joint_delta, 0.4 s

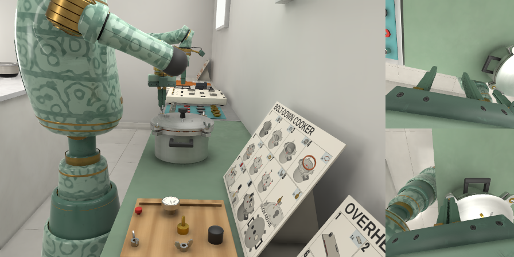R joints 70 -10 -88 91 106 -119 44, 300 129 181, 0 0 -100, 99 10 0, 2. L joints 63 64 -58 113 122 -122 -100, 411 329 254, 0 0 -100, -13 -99 0, 60. Torso joints 414. Base. Camera 242 -1114 422, 15 95 -27, 99 -14 4

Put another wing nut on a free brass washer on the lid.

R493502497498489505493498 B500500500
